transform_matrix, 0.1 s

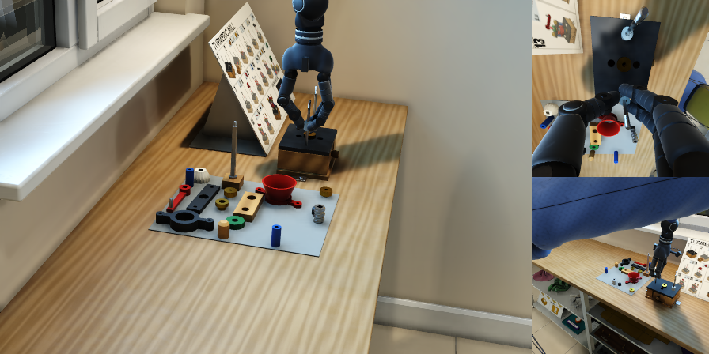R 761 -231 127, -6 8 -99, -99 -15 5, 1, tips 0 -11 176, 15 6 177, -15 17 177. Base. Camera 261 1483 814, 29 -86 -42, -94 -35 6
matrix: 0.149 -0.987 -0.061 0.761 -0.985 -0.153 0.080 -0.231 -0.088 0.048 -0.995 0.127; gripper: 0.001; thumb: 0.000 -0.011 0.176; index: 0.015 0.006 0.177; middle: -0.015 0.017 0.177
base: 0.000 0.000 0.000

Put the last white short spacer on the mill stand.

matrix: 0.149 -0.987 -0.058 0.761 -0.985 -0.153 0.081 -0.231 -0.089 0.045 -0.995 0.105; gripper: 0.000; thumb: 0.000 -0.007 0.174; index: 0.015 0.007 0.178; middle: -0.015 0.012 0.176
